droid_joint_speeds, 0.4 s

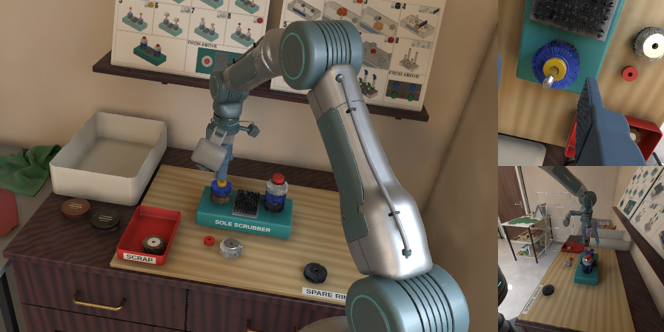R joints -26 45 82 0 53 -58, 608 282 173, 0 0 -100, -99 11 0, 68. Torso joints 330. Camera -409 270 855, 84 -5 -54, 1 -99 11

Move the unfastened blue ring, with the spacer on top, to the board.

[0.00, 0.19, 0.03, 0.00, -0.21, 0.00, 0.24, 0.000]
